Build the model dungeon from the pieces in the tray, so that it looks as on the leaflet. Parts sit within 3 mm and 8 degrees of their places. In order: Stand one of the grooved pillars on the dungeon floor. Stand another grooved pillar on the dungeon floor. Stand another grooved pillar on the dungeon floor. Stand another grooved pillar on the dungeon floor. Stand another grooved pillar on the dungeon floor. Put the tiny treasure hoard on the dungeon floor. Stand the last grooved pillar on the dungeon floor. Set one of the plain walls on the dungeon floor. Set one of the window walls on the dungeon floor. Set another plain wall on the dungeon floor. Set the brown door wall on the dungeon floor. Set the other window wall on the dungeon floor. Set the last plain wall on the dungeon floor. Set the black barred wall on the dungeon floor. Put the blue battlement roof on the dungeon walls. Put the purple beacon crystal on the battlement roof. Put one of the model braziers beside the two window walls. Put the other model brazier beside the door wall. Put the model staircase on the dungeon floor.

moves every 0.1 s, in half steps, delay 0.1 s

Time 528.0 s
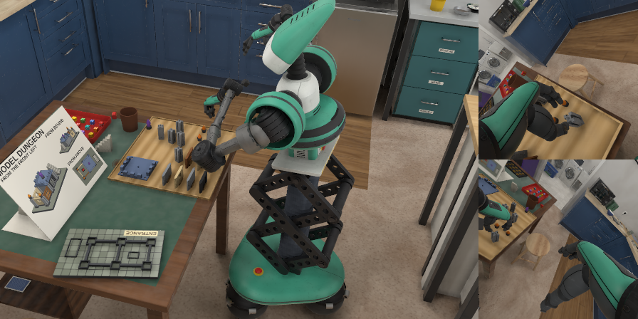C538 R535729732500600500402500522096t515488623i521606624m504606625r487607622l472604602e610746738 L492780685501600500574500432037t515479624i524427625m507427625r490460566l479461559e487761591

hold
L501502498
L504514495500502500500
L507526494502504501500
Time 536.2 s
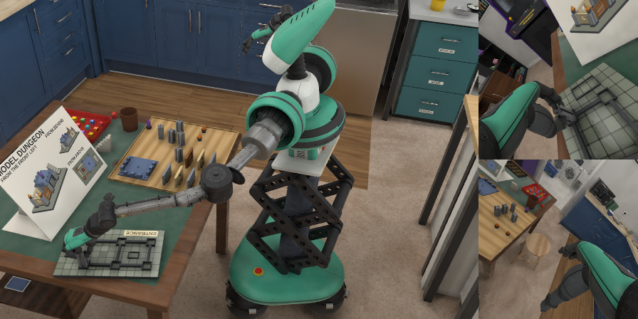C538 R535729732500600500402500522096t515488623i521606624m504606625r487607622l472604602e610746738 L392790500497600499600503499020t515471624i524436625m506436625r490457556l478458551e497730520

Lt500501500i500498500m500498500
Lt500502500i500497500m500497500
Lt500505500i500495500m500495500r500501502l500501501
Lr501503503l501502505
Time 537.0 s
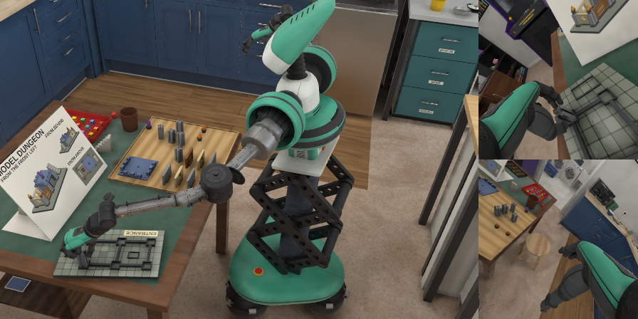C538 R535729732500600500402500522096t515488623i521606624m504606625r487607622l472604602e610746738 L392790500497600499600503499033t515477624i524429625m506429625r490460561l478460556e497730520

L505456510502502501500t500501500r500500502l500501502
L512442532500504500500r500500502l500500502
L519442558500504500500t500502500i500498500m500498500r500500502
L526462586500506500500r500500502
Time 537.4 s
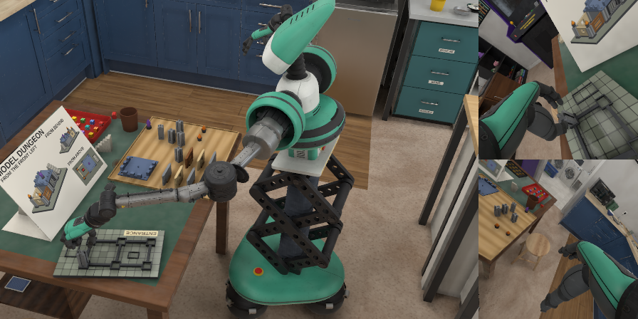C538 R535729732500600500402500522096t515488623i521606624m504606625r487607622l472604602e610746738 L393781504497600499600503498034t515478624i524429625m506429625r490460564l478461559e500725516

L531486601501508498500r500500502
L534500609501510498500
L533502606501510498500
L533502606501510498500
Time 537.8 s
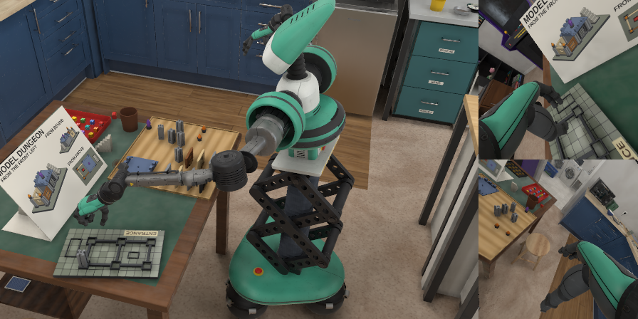C538 R535729732500600500402500522096t515488623i521606624m504606625r487607622l472604602e610746738 L400778525497600499600503492037t514479624i524427625m506427625r490460566l478461560e506710512

L533500606501510498500
L533500606501508498500e503502499
L533500606500508500500e498516499
L533502606500510500500
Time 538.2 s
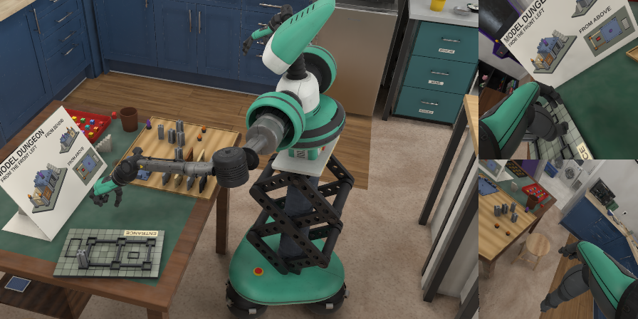C538 R535729732500600500402500522096t515488623i521606624m504606625r487607622l472604602e610746738 L407778548498600499599502485037t514479624i524427625m506427625r490460566l478461560e507707511

L531500605501510498500
L533504606501508498500
L533502606500508500500
L533500606500510500500
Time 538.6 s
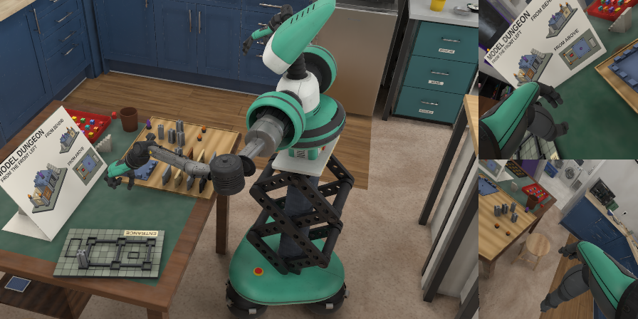C538 R535729732500600500402500522096t515488623i521606624m504606625r487607622l472604602e610746738 L414778570498600499598502479037t514479624i524427625m506427625r490460566l478461560e505714512

L533500606501510498500
L533502606501510498500
L533502606501510498500
L533502606500510500500
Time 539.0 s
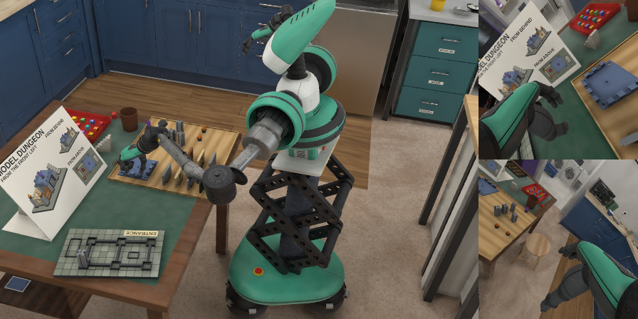C538 R535729732500600500402500522096t515488623i521606624m504606625r487607622l472604602e610746738 L421778593499600500596501472037t514479624i524427625m506427625r490460566l478461560e499730518

L535502607500508500500
L535502607500508500500
L533502606501510498500
L533502606501510498500
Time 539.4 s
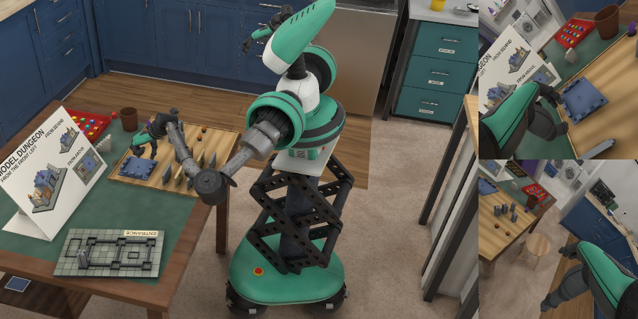C538 R535729732500600500402500522096t515488623i521606624m504606625r487607622l472604602e610746738 L428778616499600500594501466037t514479624i524427625m506427625r490460566l478461560e492744531

L533500606500510500500e467532577
L533500606500508500500e470526581
L533500606500508500500e475524585
L535502607500510500500e478520588
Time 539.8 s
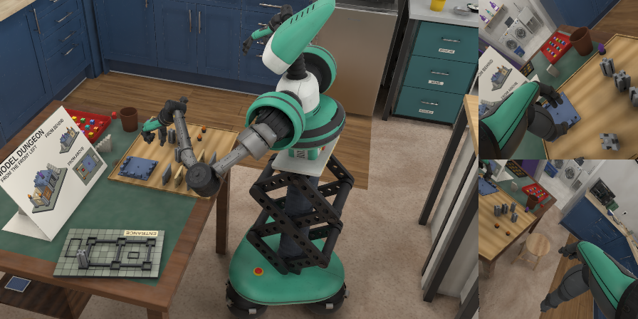C538 R535729732500600500402500522096t515488623i521606624m504606625r487607622l472604602e610746738 L435778638500600500592500460037t514479624i524427625m506427625r490460566l478461560e485751548

L535502607500510500500e483516587
L533500606500508500500e488510589
L533500606502508501500e492504591
L533500606502510501500
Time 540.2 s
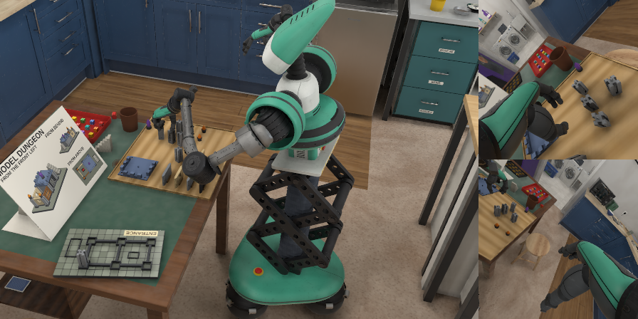C538 R535729732500600500402500522096t515488623i521606624m504606625r487607622l472604602e610746738 L442779661500600499589500454037t514479624i524427625m506427625r490460566l478461560e481755567

L534500604501510498500
L532500599500508500500
L527502587502508501500
L520506561
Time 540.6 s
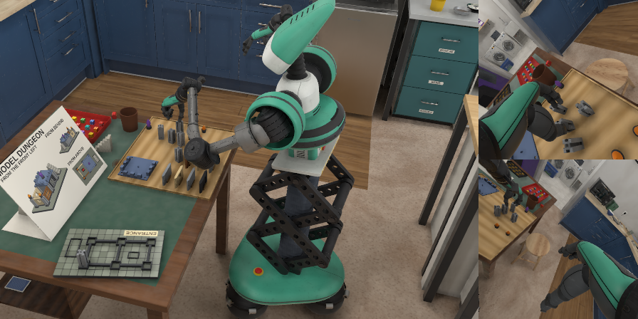C538 R535729732500600500402500522096t515488623i521606624m504606625r487607622l472604602e610746738 L448779683500600499586499448037t514479624i524427625m506427625r490460566l478461560e481754586

L513510535
L505506515502502501500
hold
hold
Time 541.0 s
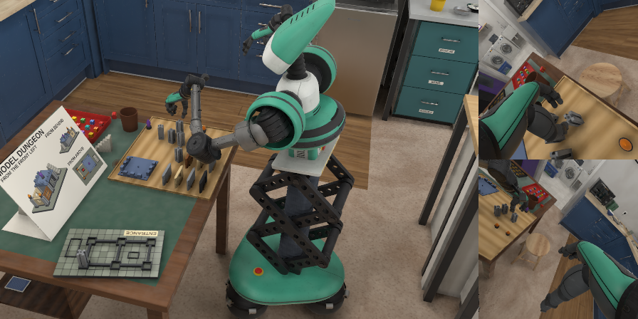C538 R535729732500600500402500522096t515488623i521606624m504606625r487607622l472604602e610746738 L451780690500600500584500446037t514479624i524427625m506427625r490460566l478461560e482754594

L503514497
L505528498
L503538497501500498500
L501540498t501498500i500502500m500503500
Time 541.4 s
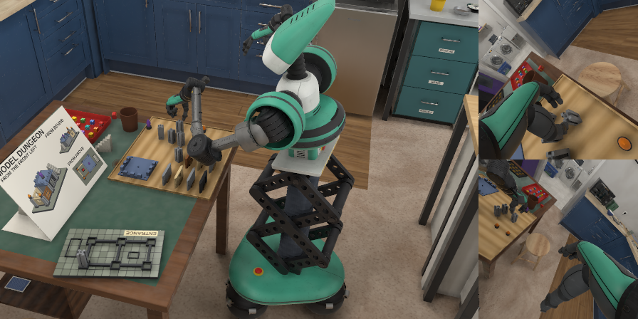C538 R535729732500600500402500522096t515488623i521606624m504606625r487607622l472604602e610746738 L451784689500600500584500446037t514479624i524427625m506427625r490460566l478461560e483755593

L499538497t501496500i500504500m500505500
L500532500i500504500m500505500
L500518500t500497500i500504500m500505500
Lt500497500i500504500e497498497
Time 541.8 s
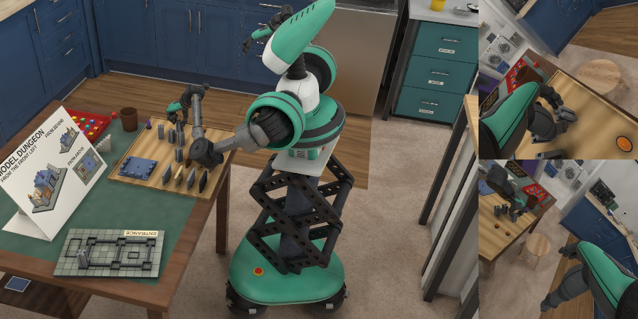C538 R535729732500600500402500522096t515488623i521606624m504606625r487607622l472604602e610746738 L451791689501600501584500446029t515475624i524431625m506432625r490460566l478461560e485758592

hold
Lt500499500i500501500
Lt500494499i500503499m500504499r500500499l500500499
Lt500497500i500504500m500505500r500499500l501500500
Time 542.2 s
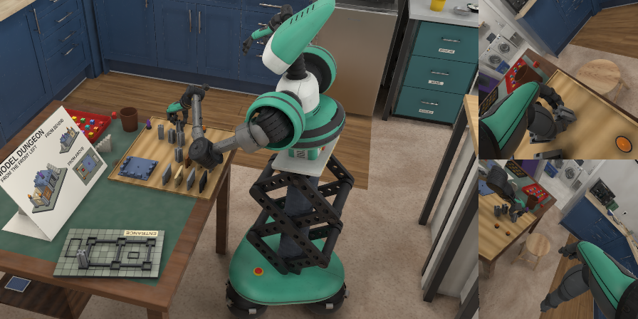C538 R535729732500600500402500522096t515488623i521606624m504606625r487607622l472604602e610746738 L451792689501600501584500446024t515473624i524434625m506434625r490460566l478461560e484758591

Lm500505500r500500501
Li500499500m500501499r500500501
Lt501490498i499501499m500503498r500500498l500500498
Lt501483495i499504498m500505497r500500497
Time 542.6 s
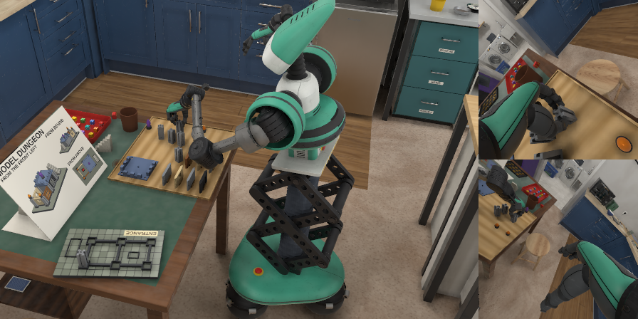C538 R535729732500600500402500522096t515488623i521606624m504606625r487607622l472604602e610746738 L451792689501600501584500446022t515473624i524436625m506437625r490460566l479461560e484758591

Li499507498m500507497r500500497l500500497
Lt501485496i499508498m499509497r500500497l501500497
Lr500500497
Lr500500497l501499498
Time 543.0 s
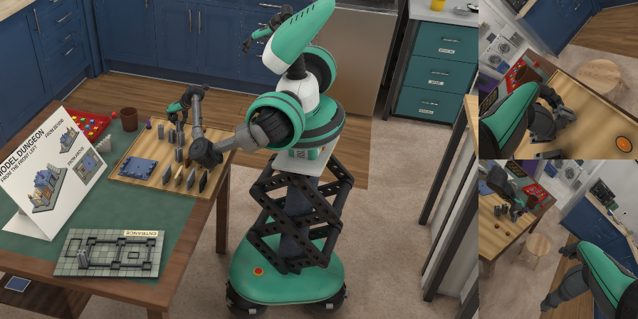C538 R535729732500600500402500522096t515488623i521606624m504606625r487607622l472604602e610746738 L451792689501600501584500446019t516470624i523436625m506437625r490460562l479461556e484758591

Lt501485495r500500497l500500498
hold
L501496498m500508497r500499497l500500498
L501478498
L500458496
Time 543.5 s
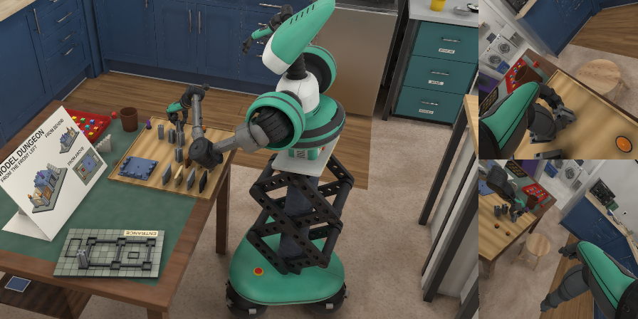C538 R535729732500600500402500522096t515488623i521606624m504606625r487607622l472604602e610746738 L451792689501600501584500446019t516470624i523436625m506437625r490460559l479460553e484758591

L500430487502502501500r499499499l500499499
L500414472500504500500
L498412448500508500500
L496424424500512500500t500485496r500499499l500499499e476480438
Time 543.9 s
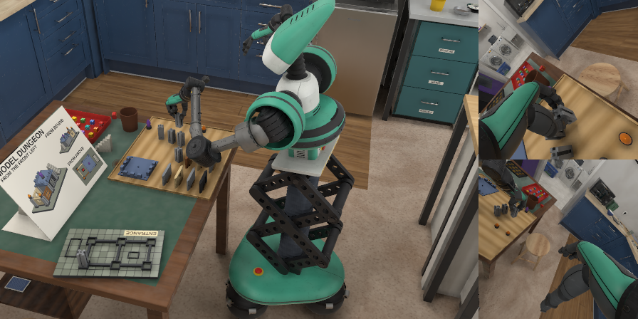C538 R535729732500600500402500522096t515488623i521606624m504606625r487607622l472604602e610746738 L451779686500600501584501445019t516470624i523436625m506437625r490459557l478459552e482754590

L495450404498516499500e483488413
L493472393498516499500e495496398
L493492386499518497500e508500388
L494500385499518497500e517496380
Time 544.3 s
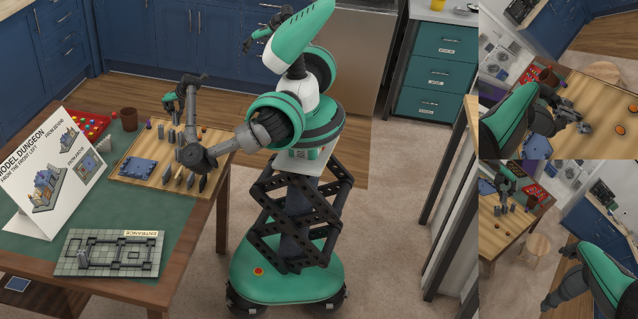C538 R535729732500600499402500522096t515488623i521606624m504606625r487607622l472604602e610746738 L450767668500600501578501437019t515470624i523437625m506437625r490458556l478458551e479752573

L496506385498518499500
L496506385498518499500
L494508385499518497500
L492506384501518498500
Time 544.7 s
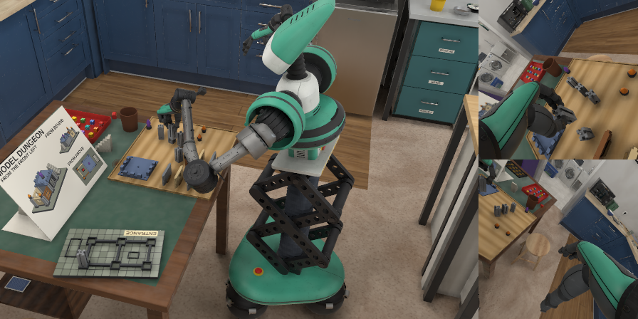C538 R535729732500600499402500522096t515488623i521606624m504606625r487607622l472604602e610746738 L449768644500600501569501428019t515470624i523437625m506437625r490458556l478458551e484750548

L494506385500518500500
L494506385500516500500
L495506392498516499500
L495504398499516497500
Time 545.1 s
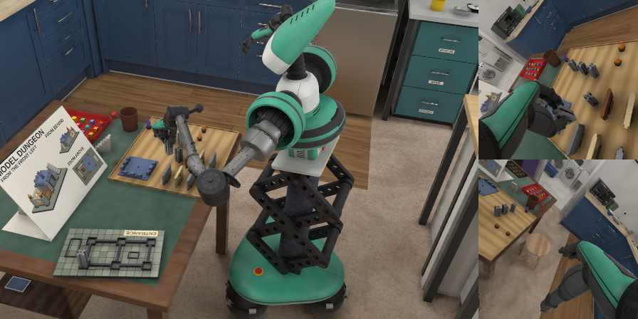C538 R535729732500600499402500522096t515488623i521606624m504606625r487607622l472604602e610746738 L448769619500600501560501420019t515470624i523437625m506437625r490458556l478458551e496738523

L496504402499518497500e554318447
L494504400500516500500e552324475
L490502394500514500500
L490502388502514501500
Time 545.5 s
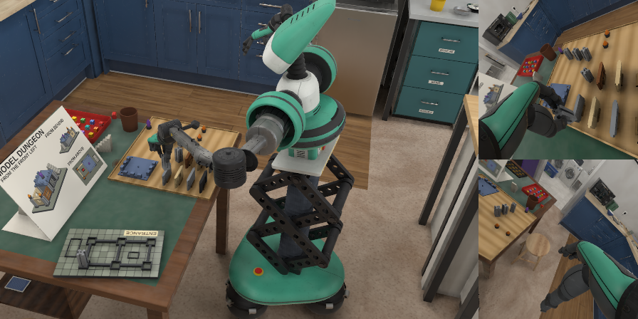C538 R535729732500600500402500522096t515488623i521606624m504606625r487607622l472604602e610746738 L447771598500600500549500413019t515470624i523437625m506437625r490458556l478458551e508704511

L492502384502516501500
L494506385501518498500
L495506387501518498500
L497506388501518498500
